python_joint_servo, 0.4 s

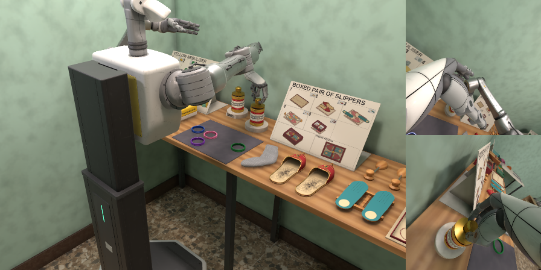R joints 92 4 -92 19 -103 103 -57, 733 -30 159, -1 0 -100, -5 -100 0, 24, tips 15 31 134, 26 72 136, 6 72 135, -11 47 60. L joints 28 57 20 127 -99 68 -82, 507 214 514, 25 -96 -16, -95 -27 13, 104, tips 9 10 133, 25 -112 135, 6 -113 135, -11 -113 131. Torso joints 747. Base. Camera -659 -992 857, 63 61 -47, 69 -72 -1
right.servo_j([1.611, 0.071, -1.599, 0.340, -1.799, 1.801, -0.999])
right.gripper.move(0.024)
right.move_thumb(0.015, 0.031, 0.134)
right.move_index(0.026, 0.072, 0.136)
right.move_middle(0.006, 0.072, 0.135)
right.move_ring(-0.011, 0.047, 0.060)
left.servo_j([0.490, 0.993, 0.345, 2.211, -1.724, 1.185, -1.437])
left.gripper.move(0.104)
left.move_thumb(0.009, 0.010, 0.133)
left.move_index(0.025, -0.112, 0.135)
left.move_middle(0.006, -0.113, 0.135)
left.move_ring(-0.011, -0.113, 0.131)
torso.move(0.747)
base.move(0.000, 0.000, 0.000)

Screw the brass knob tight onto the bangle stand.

right.servo_j([1.610, 0.069, -1.601, 0.339, -1.801, 1.799, -0.997])
right.gripper.move(0.009)
right.move_thumb(0.015, 0.046, 0.129)
right.move_index(0.025, 0.063, 0.133)
right.move_middle(0.006, 0.065, 0.133)
right.move_ring(-0.011, 0.046, 0.060)
left.servo_j([0.489, 0.991, 0.345, 2.210, -1.724, 1.184, -1.440])
